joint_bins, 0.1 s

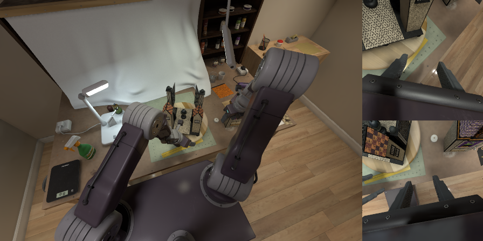R joints 43 26 121 20 25 -61, 349 -406 318, 21 1 -98, 0 -100 -1, 48. L joints -43 64 102 132 21 -145, 366 -193 161, 15 -50 -85, -86 -50 14, 70. Torso joints 807. Camera 9 -26 957, 53 -18 -83, -32 -95 0

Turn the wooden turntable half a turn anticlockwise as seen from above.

done
